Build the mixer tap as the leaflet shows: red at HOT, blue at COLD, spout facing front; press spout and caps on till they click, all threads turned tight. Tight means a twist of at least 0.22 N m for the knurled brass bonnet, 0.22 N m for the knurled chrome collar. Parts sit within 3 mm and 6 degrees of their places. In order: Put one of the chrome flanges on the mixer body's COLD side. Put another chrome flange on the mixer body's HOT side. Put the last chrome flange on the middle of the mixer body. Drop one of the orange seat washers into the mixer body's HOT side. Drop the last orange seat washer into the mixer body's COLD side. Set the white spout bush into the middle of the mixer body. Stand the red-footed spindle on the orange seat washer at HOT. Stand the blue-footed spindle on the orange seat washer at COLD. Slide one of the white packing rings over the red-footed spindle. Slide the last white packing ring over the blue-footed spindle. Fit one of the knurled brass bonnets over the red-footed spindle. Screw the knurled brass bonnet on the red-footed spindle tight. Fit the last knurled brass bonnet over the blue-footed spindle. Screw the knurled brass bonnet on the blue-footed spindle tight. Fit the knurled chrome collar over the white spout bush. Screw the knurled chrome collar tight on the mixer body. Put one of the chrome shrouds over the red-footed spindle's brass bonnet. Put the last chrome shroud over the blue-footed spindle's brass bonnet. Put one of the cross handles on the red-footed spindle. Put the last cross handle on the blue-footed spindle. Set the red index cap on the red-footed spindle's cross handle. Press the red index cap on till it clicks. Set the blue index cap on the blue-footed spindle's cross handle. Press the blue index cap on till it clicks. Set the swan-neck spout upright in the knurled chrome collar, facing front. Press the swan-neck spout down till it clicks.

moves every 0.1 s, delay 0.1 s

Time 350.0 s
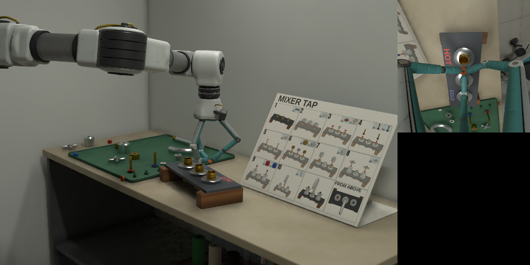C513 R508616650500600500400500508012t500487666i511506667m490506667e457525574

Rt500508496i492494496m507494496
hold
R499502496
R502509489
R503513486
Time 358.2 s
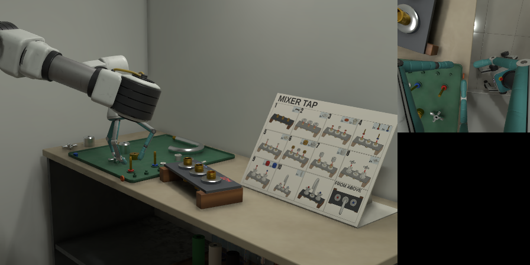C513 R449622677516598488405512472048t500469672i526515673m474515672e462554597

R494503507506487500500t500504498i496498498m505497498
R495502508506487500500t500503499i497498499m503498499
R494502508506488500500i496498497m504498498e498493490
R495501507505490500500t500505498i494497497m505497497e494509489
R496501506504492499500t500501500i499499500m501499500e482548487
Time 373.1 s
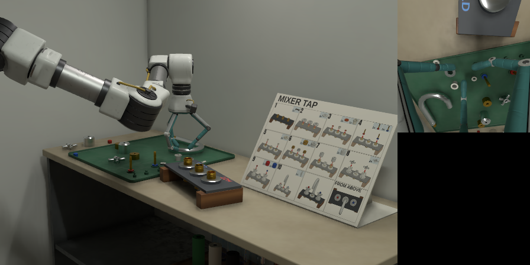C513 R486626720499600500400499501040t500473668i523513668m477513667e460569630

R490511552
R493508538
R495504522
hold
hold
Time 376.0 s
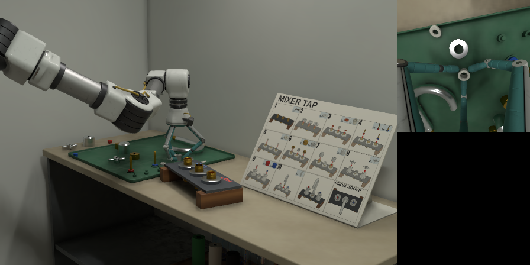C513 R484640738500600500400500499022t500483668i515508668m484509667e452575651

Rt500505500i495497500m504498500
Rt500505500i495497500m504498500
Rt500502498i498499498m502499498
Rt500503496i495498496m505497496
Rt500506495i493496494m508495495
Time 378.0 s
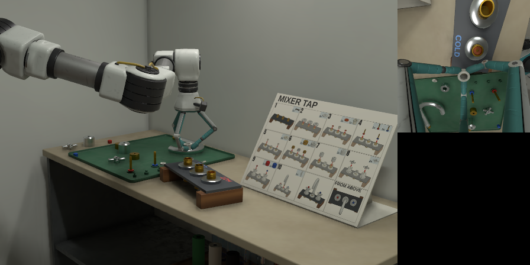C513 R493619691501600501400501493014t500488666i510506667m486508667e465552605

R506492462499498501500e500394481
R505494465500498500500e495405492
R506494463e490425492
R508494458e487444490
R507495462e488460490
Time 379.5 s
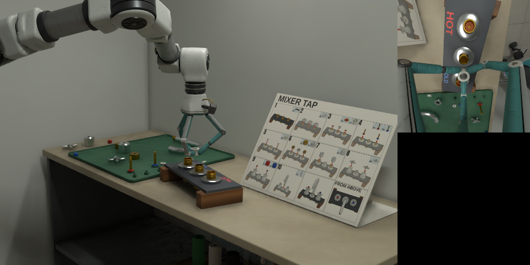C513 R498616667500600500400500490014t500487667i510507667m486508667e461501592

hold
hold
R505505490
R510512481
R510514481
R505512488
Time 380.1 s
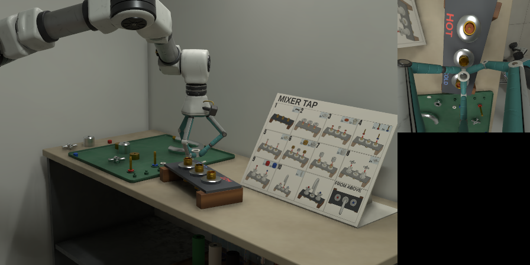C513 R499618665500600500400500490014t500487667i510507667m486508667e461501592

R500509496
R499507499
R499505500
R499502499i493496496m509496495
hold
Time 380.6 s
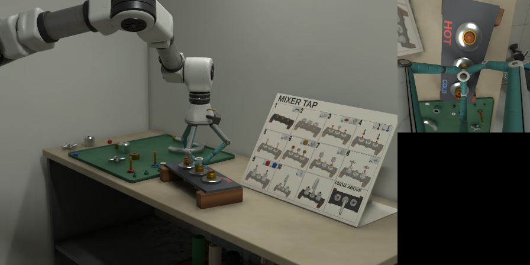C513 R501622663500600500400500490014t500487667i510507667m486508667e461502592

hold
hold
Rt500503499i494498497m506497497
Rt500501499i498499499m502499499
Rt500499500i501500500m499500500
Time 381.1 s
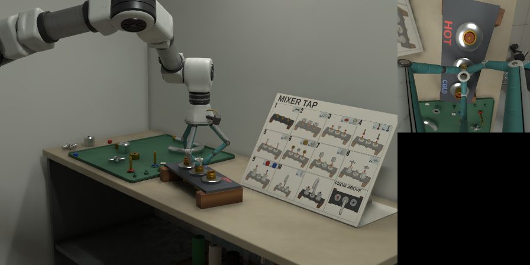C513 R501622663500600501400501490014t500488667i510506667m487508667e461502592

Rt500498500i501501500m499500500
Rt500498501i502501500m499501500
Rt500497501i502501500m498501500
Rt500494500i506504500m495503500
Rt500492500i510506500m493504500
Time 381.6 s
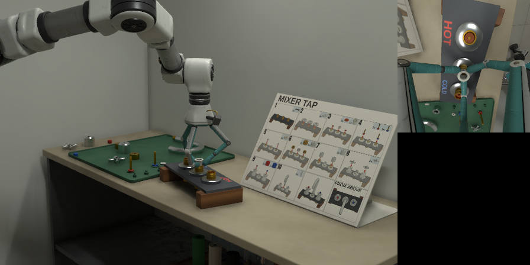C513 R501623663500600500400500490019t500485667i512507667m485509667e461502592

Ri507504500
Ri503501500m499500500
Rt500499500
hold
R498497500
R498492500m501500501
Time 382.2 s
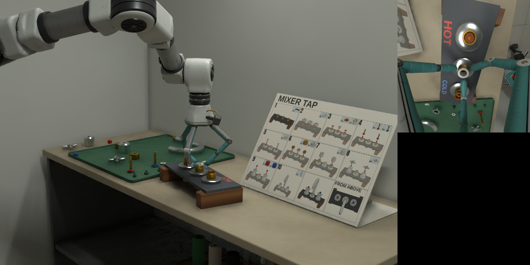C513 R501623663500600500400500490035t500477667i521512667m479512667e461502592

R498488500
R499488500
hold
hold
hold
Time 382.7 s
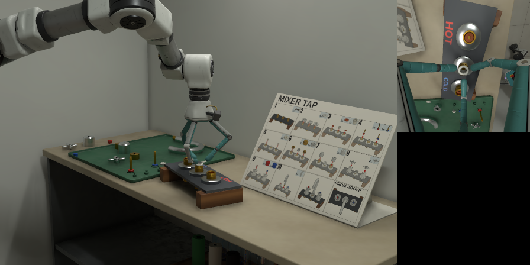C513 R501619663500600500400500490034t500477667i521512667m480512668e461501592

R489493506
R478489514
R464490526500502500500
R454495533500503500500
R448500538500505500500
R446503539500505500500e511535509
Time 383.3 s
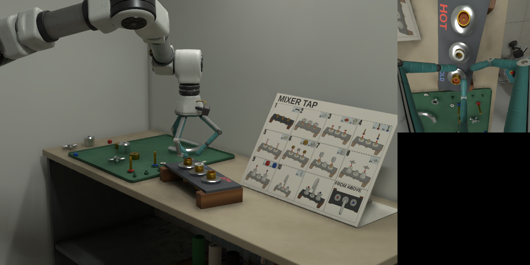C513 R494617668500600500400501491034t500477667i521512667m480512668e461502593

R446504539500506500500
R446506538500506501500
R449506537500506501500e507603509
R451506535500506500500e500611516
R451505537501506500500e493603528
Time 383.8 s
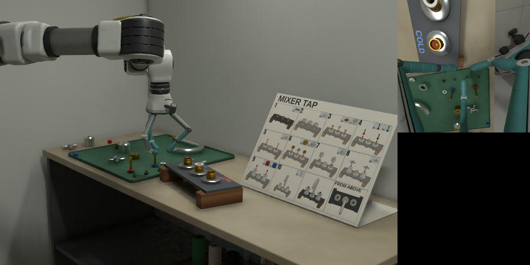C513 R470619686500600500400500500034t500477667i521512667m480512668e466527596

R448504539500505500500e490586539
R450504536500504500500
R457503531
R470502522
R483501511
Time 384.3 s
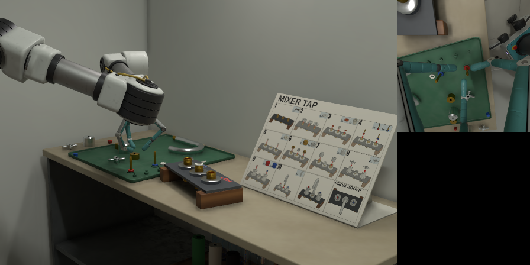C513 R452622699500600500400500507034t500477667i521512667m480512668e462562611

hold
hold
hold
hold
hold
hold
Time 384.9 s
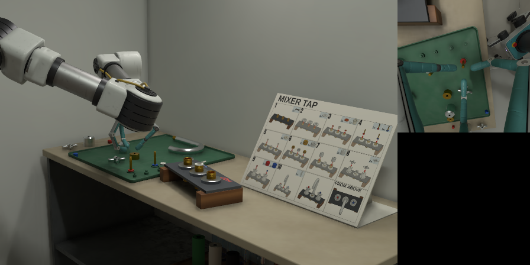C513 R447622704500600500400500507034t500477667i521512667m480512668e461566615

R499499499
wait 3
Re503491497
Re508479497
Re511469497
Re512465497
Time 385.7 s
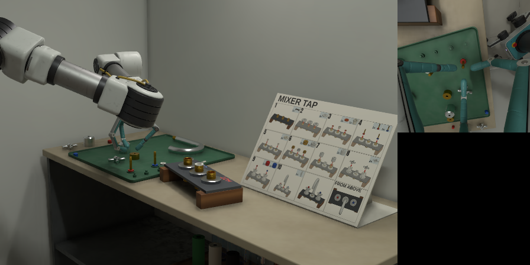C513 R447622703500600500400500507034t500477667i521512667m480512668e462563614

Re510467497
Re509468497
Re507472499
Re506474500
Re505476499
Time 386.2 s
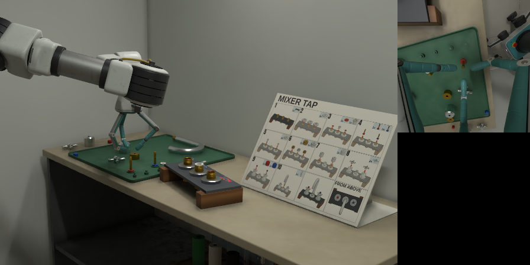C513 R447622703500600500400500507034t500477667i521512667m480512668e466551614

Re504478500
Re504478499
Re503481500
Re503481499
hold
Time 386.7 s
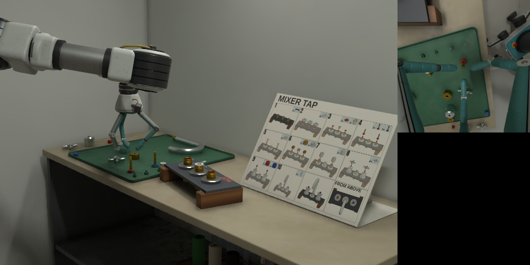C513 R447622704500600500400500507034t500477667i521512667m480512668e468542615

R500498499e502484500
Re502484500
Re502482500
hold
Re501486501
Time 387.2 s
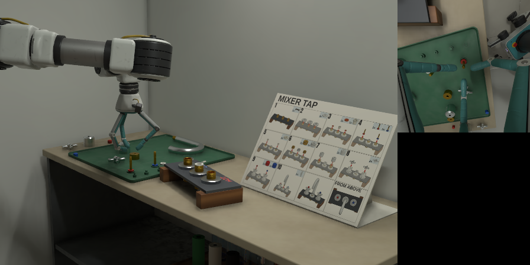C513 R447622704500600500400500507034t500477667i521512667m480512668e469535616

hold
hold
hold
hold
R499510499t500501500m501499500
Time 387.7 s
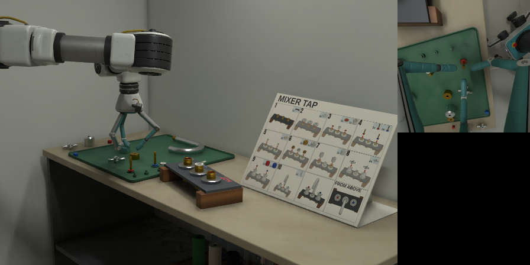C513 R447622703500600500400500507034t500477667i521512667m480512668e469532616

R499520499t500505500i496498501m504497500
R499527499m504497500
R500524499t500504500i496498500m503498500
R499515500t500502499i498499499m502499499
Rt500504498i495497497m505497497
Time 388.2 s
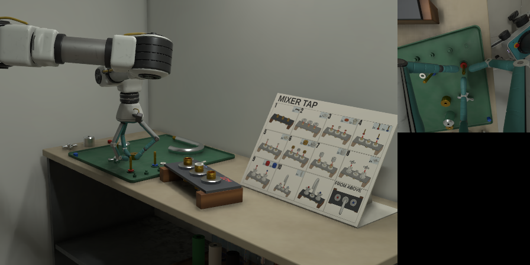C513 R447630703500600500400500507025t500482667i517510668m484509668e469534618

Rt500500501i499499500m501500500
R499499499t500499501i500500501m499501501
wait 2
Rt500505500i496498500m504498500
hold
Rt500505500i496498500m504497500
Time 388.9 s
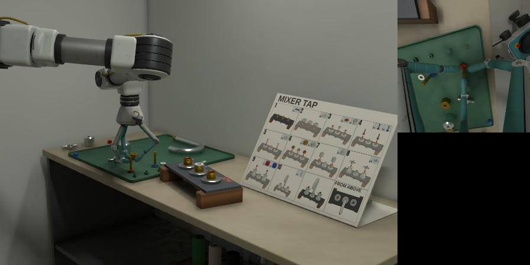C513 R447632703500600500400500507020t500484667i514508667m486508667e469534618

Rt500505500i496498500m504497500
Rt500505500i496498500m504497500
Rt500505500i496498500m504498500
Rt500501500i499500500m501500500
Rt500502498i497498498m503498498
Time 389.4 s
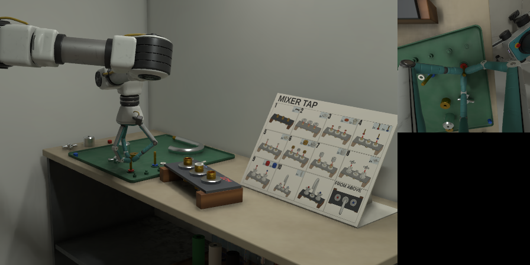C513 R447632703500600500400500507005t500492668i508505668m492505668e469534618

Rt500504497i494496496m506496496
Rt500507495i492495494m509495494
R499495500t500506496i492495495m508496495
R499489499
R502480497
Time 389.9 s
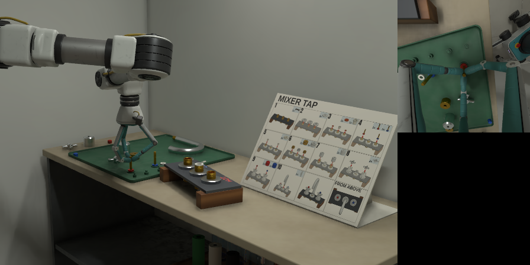C513 R447632703500600500400500507003t500493666i508504667m493504667e469534618

R507473492
R519470482
R531472470
R542474461
R547477456
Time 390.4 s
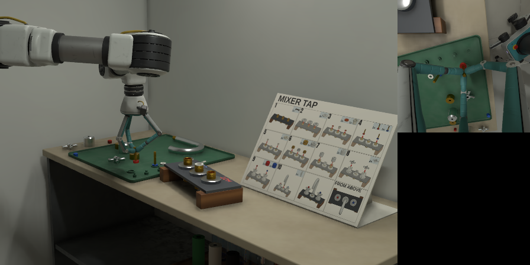C513 R453622699500600500400500507003t500493666i508504667m493504667e469531610

R550479455
R551481455
R551482455
R550483454e486498462
R550484454
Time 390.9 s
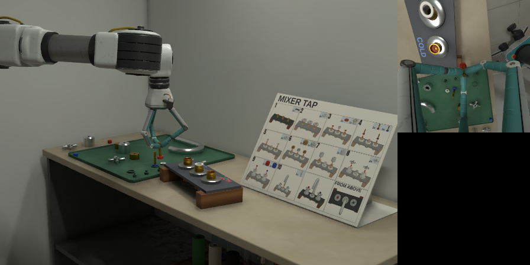C513 R474614680500600500400500507003t500493666i508504667m493504667e464528589

R550484454
R551486454e488500474
R551489454e490501479
R547493457e491502483
R541495463t500504498i492496495m508496495e494501489
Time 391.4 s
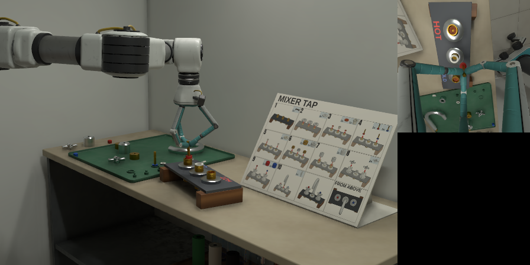C513 R495608661500600500400500507003t500493666i508504667m493504667e458528577

R529497473
R515498485
R505498494
hold
hold
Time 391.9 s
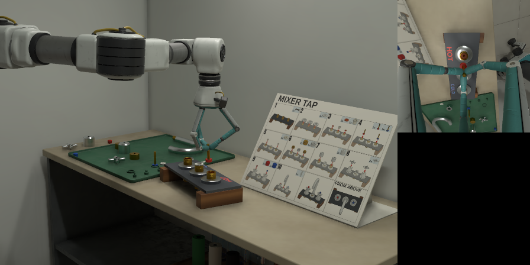C513 R507608651500600500400500507003t500493666i507504666m493504667e456528573

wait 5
R498498500
hold
hold
R501506491
R504513484
R504515483
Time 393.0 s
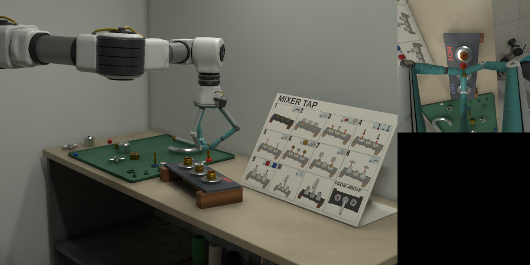C513 R507607651500600500400500507003t500493666i507504666m493504667e456528573

R502511490
R500509497
R499508499
R498507500
R498504499
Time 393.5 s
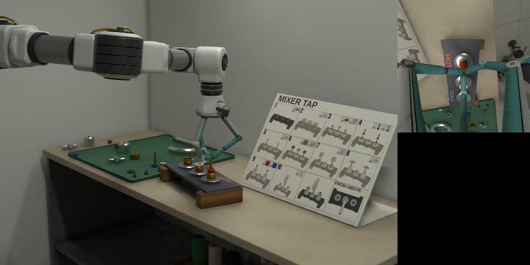C513 R509614646500600500400500507003t500493666i507504666m493504667e455528572

hold
R499500500
hold
hold
hold
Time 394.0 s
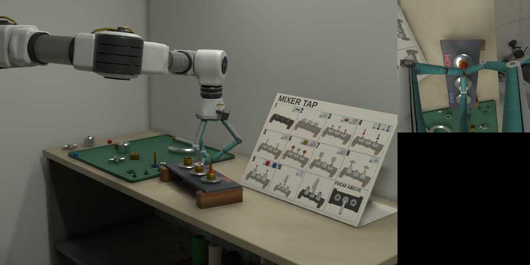C513 R509615646500600500400500507003t500493666i507504666m493504666e455528572

Rt500503499i494497497m507497496
Rt500501500i498499499m502499499
Rt500499500i501500500m499500500
Ri501501500m499501500
Rt500498500i501501500m498501500
Rt500498500i502501500m498501500
Rt500494500i505503500m495503500
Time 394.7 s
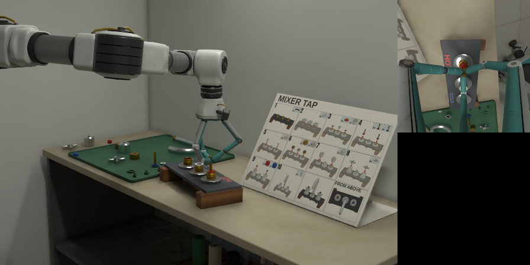C513 R509615646500600500400500507007t500491667i509505667m491505667e455528572

Rt500493500i505503500m495503500
hold
Rt500497501i502501501
Rm499501501
hold
R498496500
R498486500
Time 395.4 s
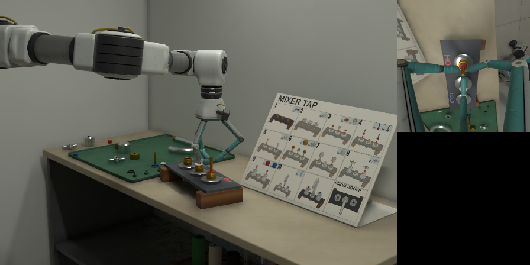C513 R509615646500600500400500507022t500483668i515509668m485508668e455528572

R496475503
R490474513
R482480525
R474493540
R468503551
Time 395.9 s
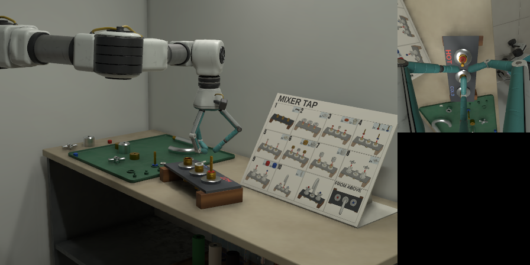C513 R506608650500600500400500507022t500483668i515509668m485509668e456527573

R464510557
R462512559
R462513559
R462512559
R462512559
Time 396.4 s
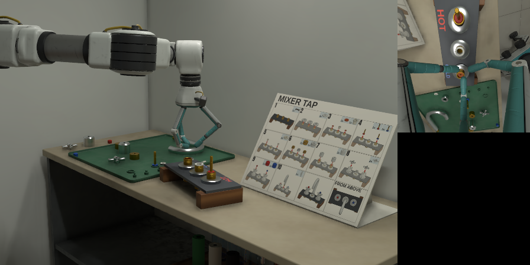C513 R493612673500600500400500507022t500483668i515509668m485509668e463528586

R462512559
R462513559
R462513559e510504555
R463513559e507504556
R464511558e504502557
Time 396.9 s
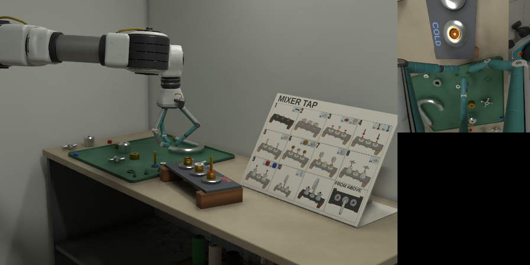C513 R478618698500600500400500507022t500483668i515509668m485509668e468530608

R467510551
R473508541
R482505525
hold
R496499503
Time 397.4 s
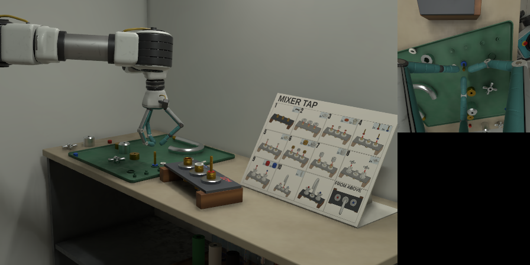C513 R465622718500600499400500507022t500483668i515509668m485509668e469531628

hold
hold
R500510499
R500520499
R500526498
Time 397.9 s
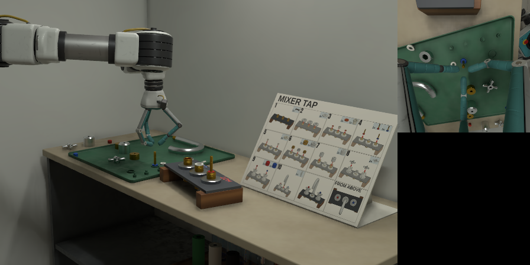C513 R465623719500600500400500507022t500483668i515509668m485509668e469532629

R500523499
R499515499
hold
hold
hold
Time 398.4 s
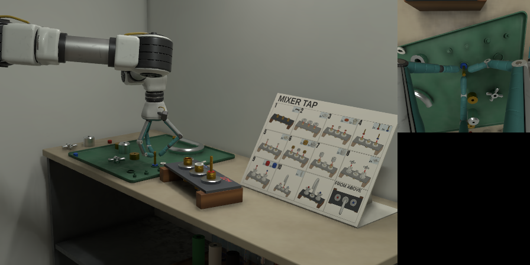C513 R465632719500600500400500507022t500483668i515509668m485509668e469534630

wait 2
Rt500503500i498498500m503499500
Rt500505500i496497500m505498500
Rt500505500i496498500m505497500
Rt500505500i495498500m504497500
Rt500505500i495498500m504497500
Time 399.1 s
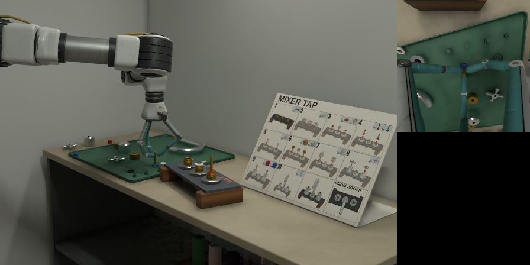C513 R465632719500600500400500507012t500488668i511506668m490506668e469534630

Rt500505500i496497500m505497500
Rt500505500i496497500m505497500
Rt500502498i497498498m503499498
Rt500504496i494497495m506497495
Rt500507494i491495493m508495493
R499498499
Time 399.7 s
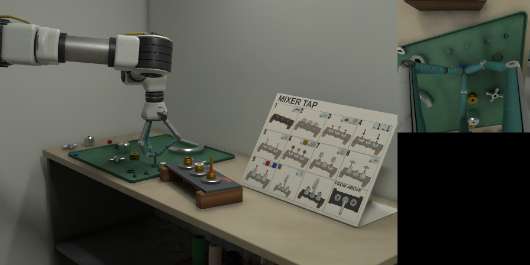C513 R465632719500600500400500507004t500492667i507504668m493504668e469534630

R499492499t500506496i492495495
R500485498t500505497
R503475493
R508470486
R518468472
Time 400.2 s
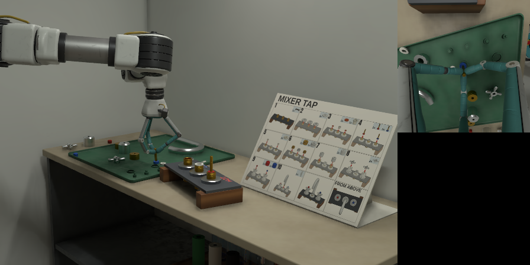C513 R466628718500600500400500507003t500492666i507504667m493504667e469533629

R528469460
R534472450
R537473447
R537474447
R536474448
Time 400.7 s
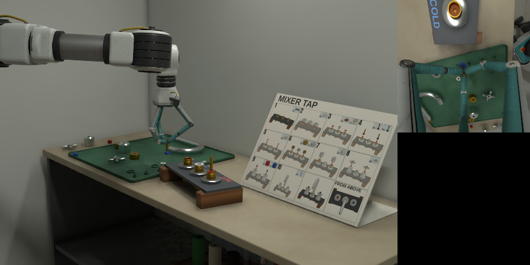C513 R477616703500600500400500507003t500492666i507504667m493504667e469530611

R532477454
R525481462
R515488477
R507494489
hold
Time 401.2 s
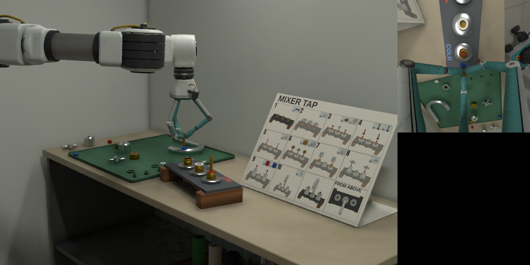C513 R490608685500600501400500507003t500492666i507504667m493504667e466527596

R499498499
hold
hold
R501505491
R503512485e497503489
R503515484e497503489
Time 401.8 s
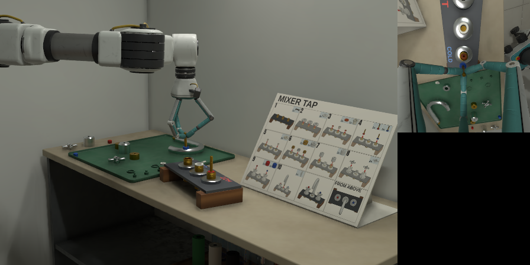C513 R491608684500600500400500507003t500492666i507504667m493504667e465527595

R502512490e498503494
R500509497e500502499
R499508499
R498506500
R499504499
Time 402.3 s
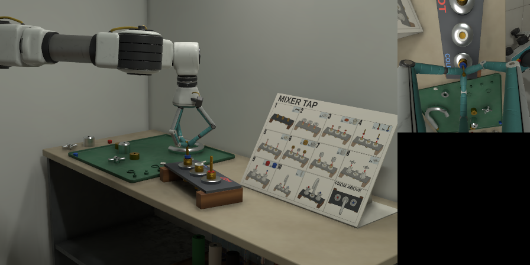C513 R492613680500600500400500507003t500492666i507504667m493504667e465528592

hold
hold
R498499500
hold
hold
